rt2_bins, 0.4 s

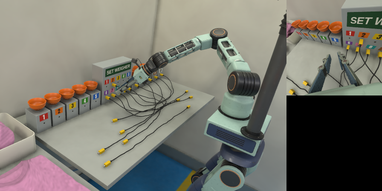R 620 126 965, 59 38 -71, 54 -84 0, 28. Camera -142 1078 1518, 49 -76 -42, -81 -58 11

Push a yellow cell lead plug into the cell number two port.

0 108 155 111 129 128 184 203
